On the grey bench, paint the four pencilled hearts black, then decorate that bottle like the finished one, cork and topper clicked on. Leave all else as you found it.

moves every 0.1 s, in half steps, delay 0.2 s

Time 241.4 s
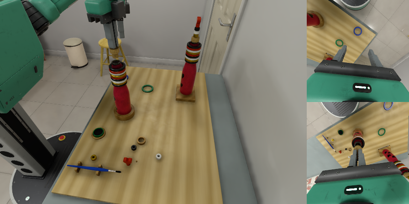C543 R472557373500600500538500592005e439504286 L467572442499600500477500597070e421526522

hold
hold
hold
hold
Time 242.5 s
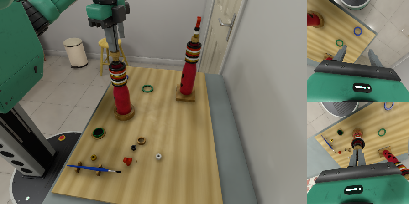C543 R472559373500600500538500592005e440505286 L467572442499600500477500597070e421526522

R498526499
R498534499
R499540498
hold
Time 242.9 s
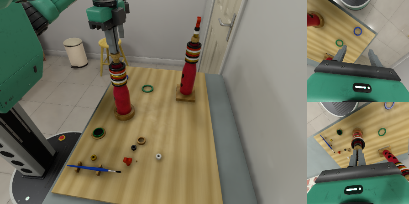C543 R472560373502600500538499592005e440505286 L466571442500600500477500597070e421526522

R501536498
hold
hold
hold
R501524496
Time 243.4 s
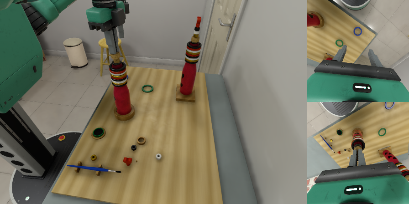C543 R472561373502600500538500592005e440505286 L466572442500600500477500597070e421526522

R501510496
R501498498
R498488499
R495486497
R493488498
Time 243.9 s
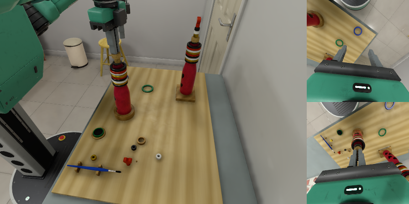C543 R473560373500600500538500592005e440505286 L467572442499600500477500597070e421526522

hold
hold
R499500498
hold
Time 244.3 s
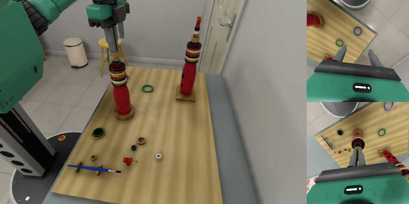C543 R472559373501600500538500592005e440505286 L467571442499600500477500597070e421526522

hold
hold
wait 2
R494504500
R490508501
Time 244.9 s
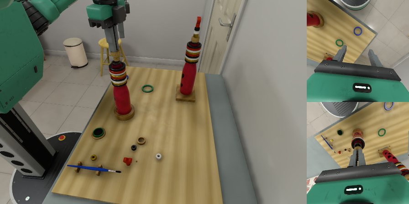C543 R472559373500600500538500592005e440505286 L467572442499600500477500597070e421526522

R492516500
R496522499
R499526496e504508501
R499522496
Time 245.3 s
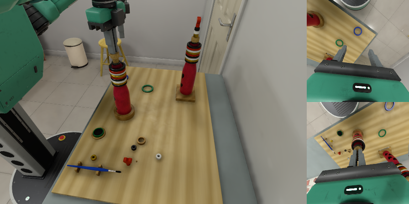C543 R471562374500600500538500592005e440506286 L467572442499600500477500597070e421526522

R498512499
R498506499
hold
hold
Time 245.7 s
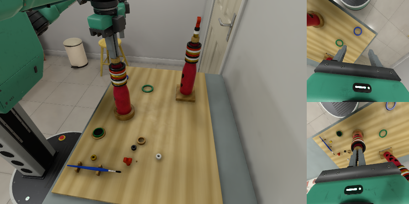C543 R471565374500600500538500592005e440506286 L467571442499600500477500597070e421526522

hold
R498518499
R498530499
R497540497
R499550496
R503552497
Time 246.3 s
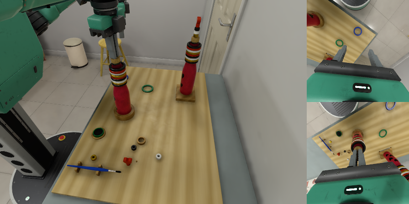C543 R471565374501600501538499592005e441507286 L466571442500600500477500597070e421526522

R503550497
R503540497
R501528496
R499516496
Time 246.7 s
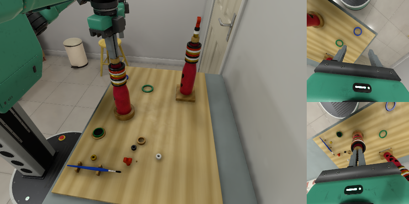C543 R471565374500600501538499592005e441508286 L466572442500600500477500597070e421526522

R499504496
R499496496
R498492499
hold
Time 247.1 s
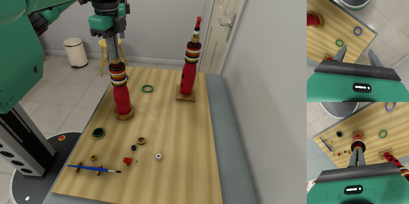C543 R471565374499600501538500592005e441508286 L467572442499600500477500597070e421527522

R497492497
hold
hold
hold
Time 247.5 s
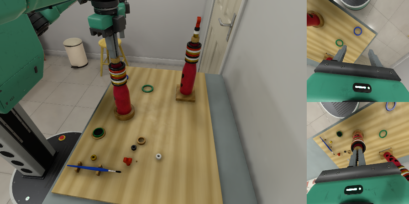C543 R471564374500600501538500592005e441507286 L467571442499600500477500597070e421526522

R499500498
R498504499
hold
R499500498499500498523
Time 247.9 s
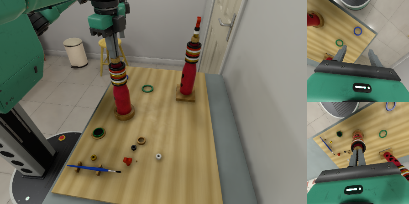C543 R471565374499600501538500592005e441508286 L467571442499600500477500597070e421526522

hold
hold
hold
hold
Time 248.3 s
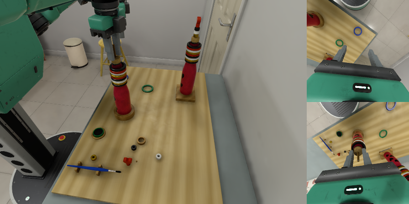C543 R471565374500600500538500592028e441508286 L467572442499600500477500597070e421526522

hold
R497494497e497494503
R497478497
R495456497500502500500
R495438491500508500500
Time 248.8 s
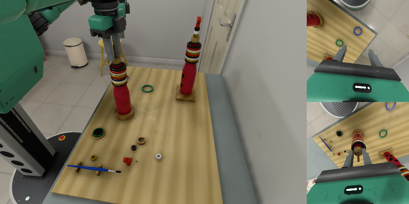C543 R471564373500600500538500592028e440506286 L467572442499600500477500597070e421527522

R494434479500512500500
R493454462500514500500
R491482448500516500500e477492459
R488520433500518500500e477506444
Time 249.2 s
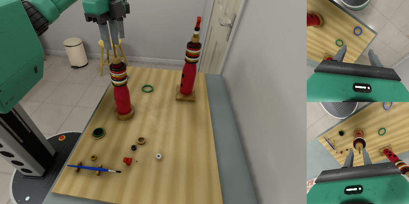C543 R471552371500600500544500590028e436502283 L467572442499600500477500597070e421526522

R485546423500520500503e477520432
R485568421500520500500e481532429
R484578425500522500500e479534431
R483584430500522500500
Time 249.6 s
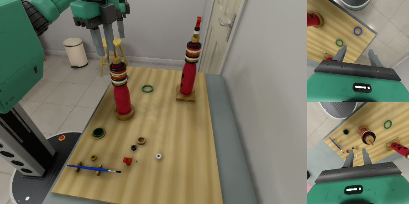C543 R468558357500600500556500583031e431505270 L467572442499600500477500597070e421526522

R482588434500522500500
R482590439500522500500
R480592441500524500500e484542455
R479592444500524500503e481536458
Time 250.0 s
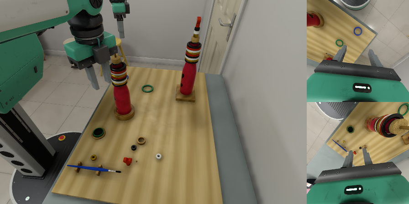C543 R465576342500600500568499573031e427514256 L467572442499600500477500597070e421526522

R478594448500522500500
R477596451500522500500
R476598453500524500500
R475594459499522498500
